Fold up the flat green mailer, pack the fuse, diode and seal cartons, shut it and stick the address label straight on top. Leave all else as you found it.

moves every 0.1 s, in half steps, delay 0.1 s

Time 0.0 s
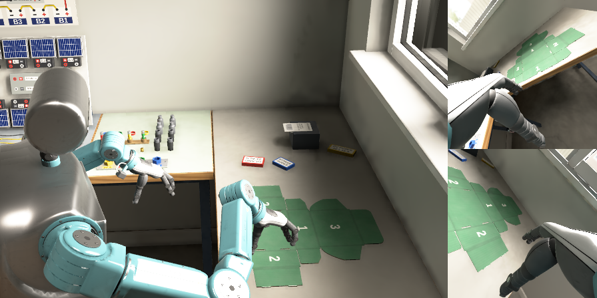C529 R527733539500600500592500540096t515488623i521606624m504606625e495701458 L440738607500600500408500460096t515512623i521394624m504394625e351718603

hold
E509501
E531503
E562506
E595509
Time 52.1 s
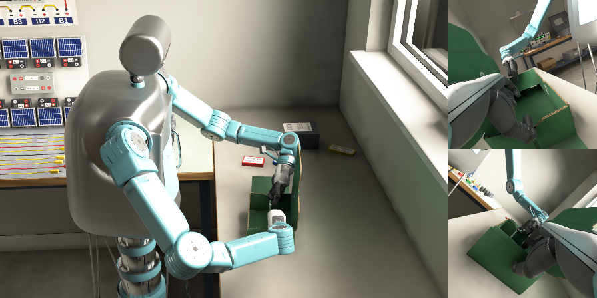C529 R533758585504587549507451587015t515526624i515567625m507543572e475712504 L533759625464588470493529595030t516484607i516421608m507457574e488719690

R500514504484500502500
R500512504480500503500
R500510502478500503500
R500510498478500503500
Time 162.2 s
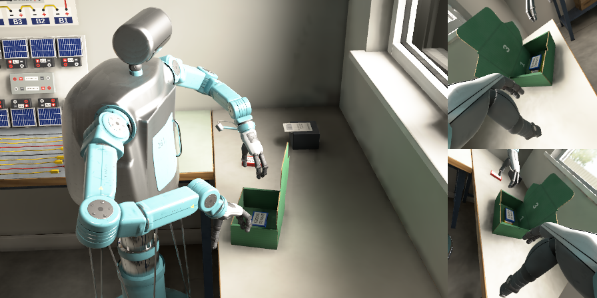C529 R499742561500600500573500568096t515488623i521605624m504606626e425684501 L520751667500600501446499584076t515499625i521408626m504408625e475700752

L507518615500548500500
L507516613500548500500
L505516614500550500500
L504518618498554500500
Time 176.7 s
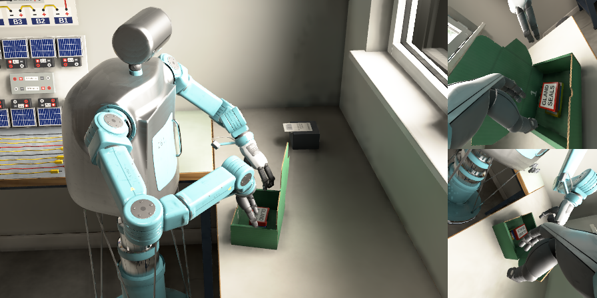C529 R516734572535593490493513599053t515513625i521580626m504581625e449690509 L524740629516598508438503578051t515486625i521420625m504421626e496718712

R568498503485458495500t501513498i500491499m500494499 L515488540512560489500
R575500504485466499500t499494500i500504500m500501500 L515488542512560489500i500499500
R555500525492480500500t500496501 L515488542512560491500
R526500541 L515488542510560492500
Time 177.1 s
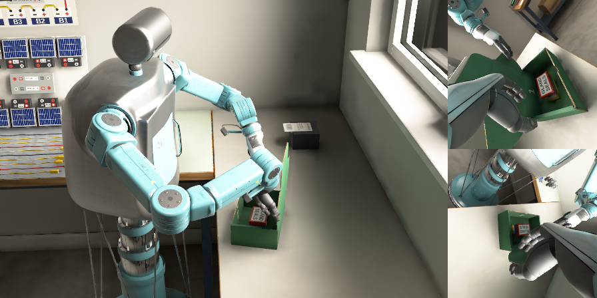C529 R530733573541591492464524590039t516522623i521574625m504577625e464689519 L528737637527596507478499598050t515486625i521421625m504421626e498707726

R507502531 L515488542510560490500
Rt500499500 L515488542512560489500
R500500500 L519488539512560489500
R500500498500500500500 L522490536512560491500
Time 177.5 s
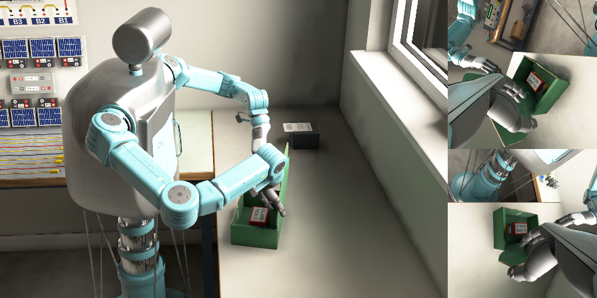C529 R534733579541591492461526588050t515515624i521579625m504579625e469689523 L532734647537593499527490596050t515486625i521421625m504421626e498698735

L531492528512556491500
L543494517513552493500
L561500497515544495500
L567502477515536495500
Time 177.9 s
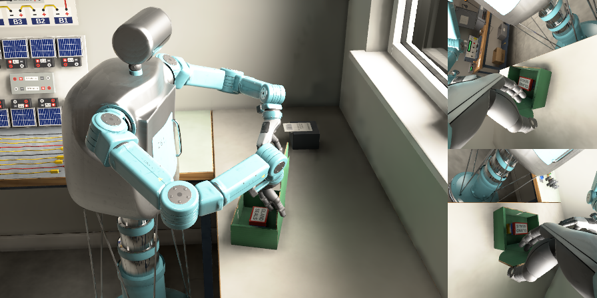C529 R534733579541591492461526588050t515514624i521579625m504579625e469689523 L540733652541591492561480576050t515486625i521421625m504421626e501693733

L540502458509522496500
L507500451
L495498468502502500500
hold
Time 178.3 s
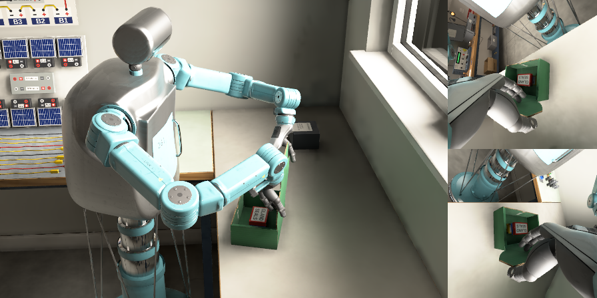C529 R534733579541591492461526588050t515514624i521579625m504579625e469689523 L547733643541591491571475566050t515486625i521421625m504421626e509693720

hold
L500502500
hold
hold
R494496510512526497500e482502482 L490496494488474503500
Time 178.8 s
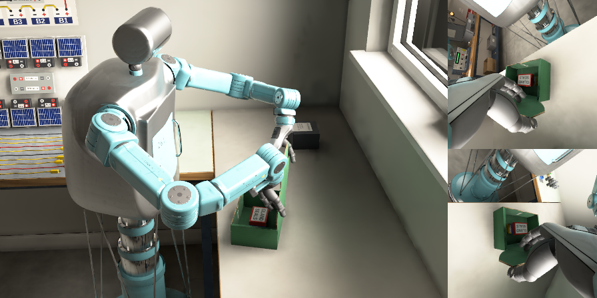C529 R534733579541591492461526588050t515514624i521579625m504579625e469689523 L547733643541591491571474565050t515486625i521421625m504421626e510693719

R487494517523552495500 L483494487476448503500e475514543
R484492518527560494500 L479492488472440504500
R487492515525556494500 L480492492473444506500
R489494517525554494500m500500501 L484494491475446506500
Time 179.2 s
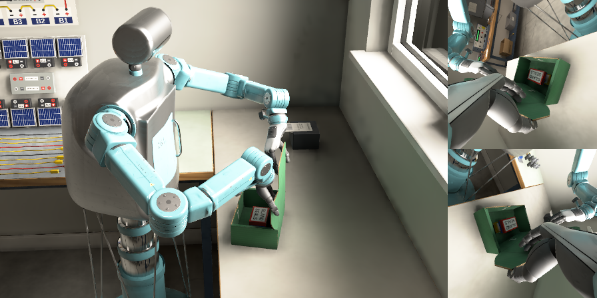C529 R531732582541591491495512599051t515513624i521579625m504580625e463691518 L543732641541591492544488589051t515487625i521421625m505421626e505695726

R490492519525552494500 L483494487477448505500m499499500
R490492521523548495500t501502500m499500501 L482492484477452505500
R490494521520540496500t501501500i500498500m499497500 L484494483480458504500t501499500i500503500m499502500
R490496521512524499500t501512499i500493500m500496499 L484498485488476503500t501493499i500504500m500503499
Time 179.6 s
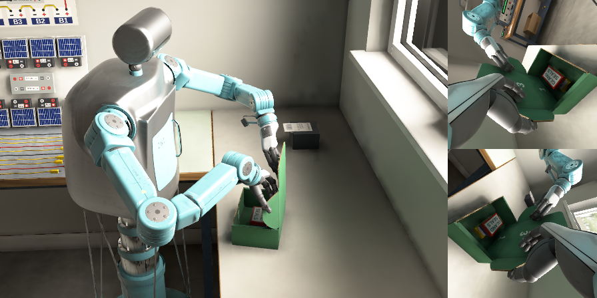C529 R529730586542590491528496596051t514513624i521579625m505579626e456695515 L540730639541591491513504599052t514487625i521421625m504421626e500699731

R490500521t502524496i500486498m500493498 L482500486t502481497i500511498m500507498
R492502520t503533492i500481496m500491497 L484500485500500502500t503470494i500517497m501509498
R492504520498498502500t503524494i500488497m500494498 L486502485
R496502517499498504500t502519495i500490498m500492499 L491502486503502503500t502483495i499508498m500504499
